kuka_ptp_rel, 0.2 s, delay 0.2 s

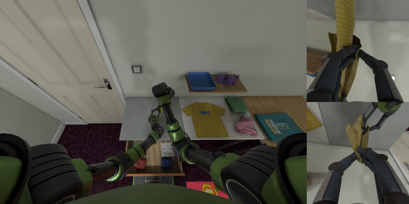R joints -24 17 108 -44 -105 -94, 587 -87 1115, 34 10 -93, -27 96 0, 0, tips 0 -5 147, 12 7 148, -12 6 147. L joints -43 6 63 -90 -65 12, 594 -37 938, 94 -29 -19, 30 95 0, 0, tips 0 6 147, 12 -7 148, -12 -5 147. Torso joints 765. Base. Head 0 55. Camera 106 0 1760, 57 0 -82, 0 -100 0

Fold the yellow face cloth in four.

R: GRIP(0.2)
